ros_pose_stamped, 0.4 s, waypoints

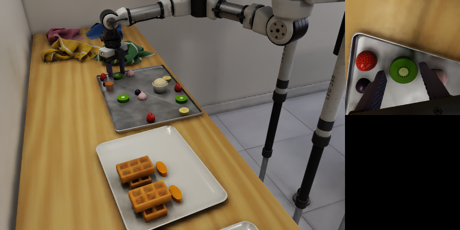R 816 -266 25, 0 -1 -100, -77 -64 1, 54. Base. Camera 799 929 583, -15 -82 -55, -98 19 -2
pose: {position: {x: 0.8159, y: -0.2663, z: 0.0253}, orientation: {x: 0.904, y: -0.427, z: 0.000, w: 0.004}}
gripper: {position: 0.0536}
base: {forward: 0.0000, left: 0.0000, turn_left: 0.000}

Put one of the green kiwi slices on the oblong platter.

pose: {position: {x: 0.8159, y: -0.2663, z: 0.0193}, orientation: {x: 0.904, y: -0.427, z: 0.000, w: 0.004}}
base: {forward: -0.0001, left: 0.0000, turn_left: 0.000}
